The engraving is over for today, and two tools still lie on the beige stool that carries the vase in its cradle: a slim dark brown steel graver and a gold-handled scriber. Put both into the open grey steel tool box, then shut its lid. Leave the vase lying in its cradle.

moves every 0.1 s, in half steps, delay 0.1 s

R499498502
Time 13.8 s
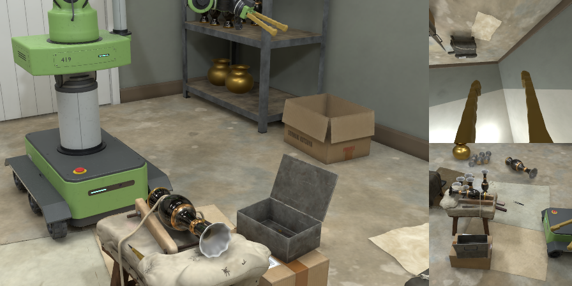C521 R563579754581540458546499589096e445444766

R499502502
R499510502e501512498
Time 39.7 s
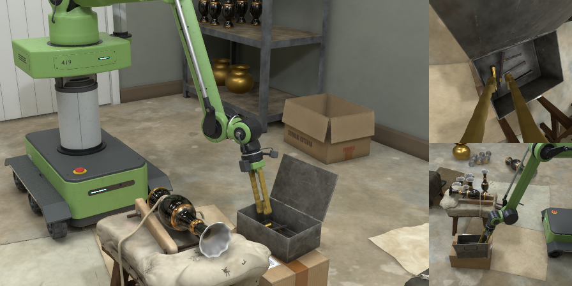C521 R542702627523595477551468420021e472530679

R500474500
R500450500500502500500
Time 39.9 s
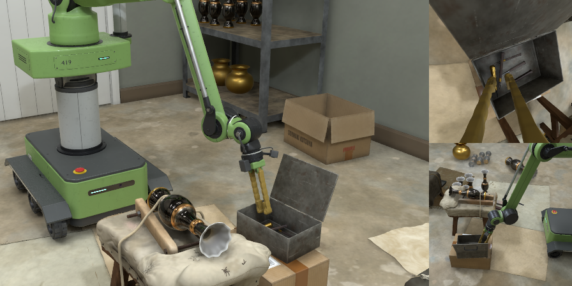C521 R542701627523595477551468420021e472529679

R504420501500506497500
R510404501499512492507
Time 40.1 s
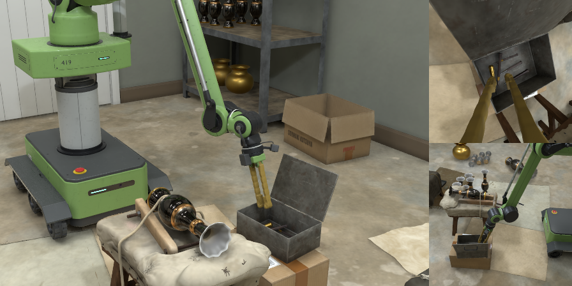C521 R542697627523595477550468420021e471525679

R516406500501522487500
R521422497500528484512
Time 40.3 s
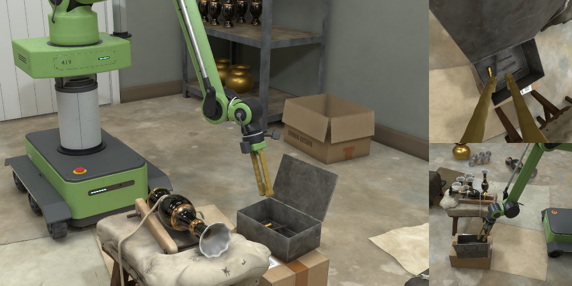C521 R543684627525594475544467417023e470515681

R524436497500532482500
R525444498501532480505
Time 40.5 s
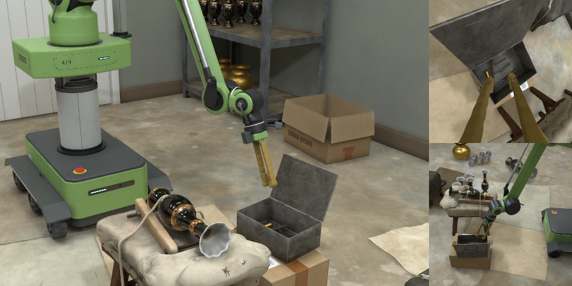C521 R546676627527592473532465412033e469508682

R525450498501532480500
R525452498499532480505
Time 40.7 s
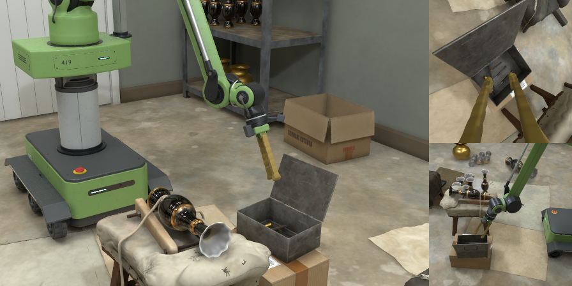C521 R548671627530590470518464409038e468504684

R527452497499532480500
R525452495500532482506
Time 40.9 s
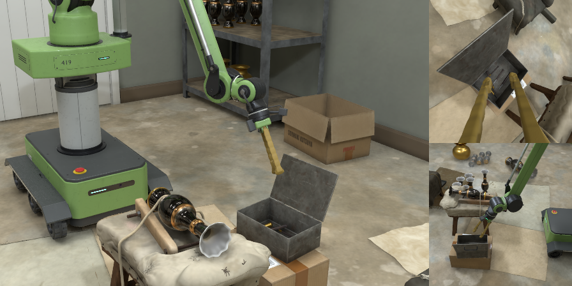C521 R551665626533588466504463407042e468501686

R527454497501532480500
R528456498501532480506
